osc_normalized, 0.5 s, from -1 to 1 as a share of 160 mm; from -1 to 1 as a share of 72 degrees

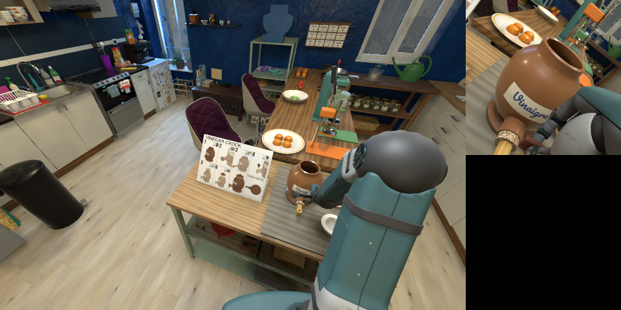R 508 -168 1034, 9 6 -99, 87 -50 4, 0, tips 18 40 123, 20 56 125, 6 45 63. Base. Camera 24 173 1724, 76 0 -65, 0 -100 0

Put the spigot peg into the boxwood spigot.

[0.007, 0.050, -0.120, 0.003, -0.001, 0.016, 1.00, 0.000, 0.000, 0.000, 0.000, 0.000, 0.000, 0.000, 0.000, 0.000, 0.000, 0.000, 0.000]
